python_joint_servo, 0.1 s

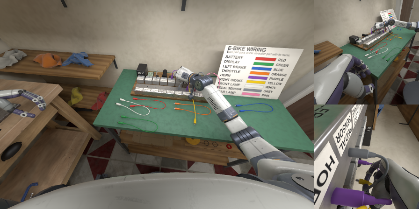R joints 35 30 -30 88 43 -31 -62, 734 -198 85, 85 -17 -49, 31 93 21, 1, tips 18 34 107, 21 56 108, 7 45 62, -10 44 56, -22 42 50. L joints 78 95 -81 83 146 -83 -49, 390 479 183, -25 -49 -84, -75 64 -15, 24, tips 15 -28 124, 21 -66 125, 4 -66 125, -12 -67 122, -27 -69 109. Torso joints 674. Base. Camera 125 -4 538, 61 -3 -79, -5 -100 0
right.servo_j([0.608, 0.532, -0.520, 1.544, 0.753, -0.540, -1.086])
right.gripper.move(0.001)
right.move_thumb(0.018, 0.034, 0.107)
right.move_index(0.021, 0.056, 0.108)
right.move_middle(0.007, 0.045, 0.062)
right.move_ring(-0.010, 0.044, 0.056)
right.move_little(-0.022, 0.042, 0.050)
left.servo_j([1.356, 1.659, -1.414, 1.454, 2.555, -1.449, -0.852])
left.gripper.move(0.024)
left.move_thumb(0.015, -0.028, 0.124)
left.move_index(0.021, -0.066, 0.125)
left.move_middle(0.004, -0.066, 0.125)
left.move_ring(-0.012, -0.067, 0.122)
left.move_little(-0.027, -0.069, 0.109)
torso.move(0.674)
base.move(0.000, 0.000, 0.000)

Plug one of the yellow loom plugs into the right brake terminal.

right.servo_j([0.603, 0.530, -0.524, 1.536, 0.754, -0.528, -1.091])
right.gripper.move(0.000)
right.move_thumb(0.019, 0.044, 0.102)
right.move_index(0.021, 0.046, 0.103)
left.gripper.move(0.023)
